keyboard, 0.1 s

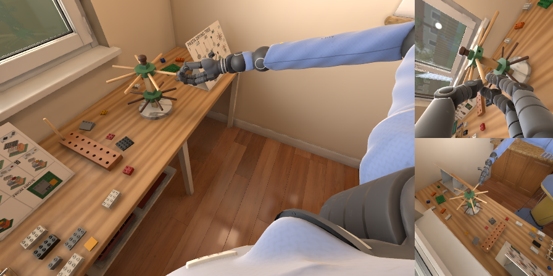R -116 445 749, -94 30 13, 33 89 32, 0, tips 0 -11 176, 15 13 178, -15 2 174. Base. Camera 686, 0 76 65, 100 0 0

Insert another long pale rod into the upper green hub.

> a2 w1
